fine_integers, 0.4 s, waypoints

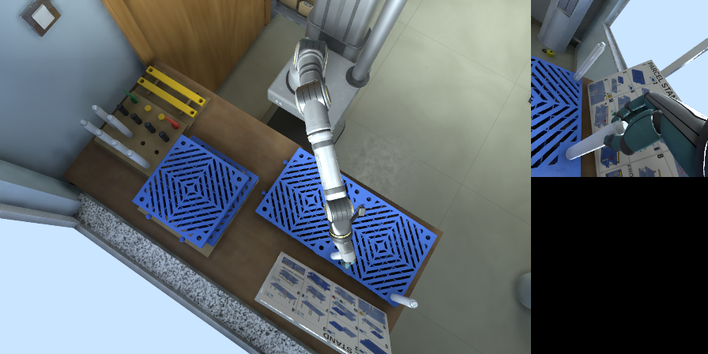R 548 433 187, 7 9 -99, 65 75 11, 18, tips 13 23 104, 18 53 105, 3 54 105. Base. Camera 677 234 1264, -18 -13 -98, -55 83 -1
54845,43291,18711,10788,29029,1654,1754,1305,2328,10432,1786,5303,10475,317,5381,10463,0,0,0

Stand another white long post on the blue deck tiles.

55111,43521,17974,10784,29029,1653,2204,1290,2015,10451,1806,5592,10485,307,5662,10478,0,3,0
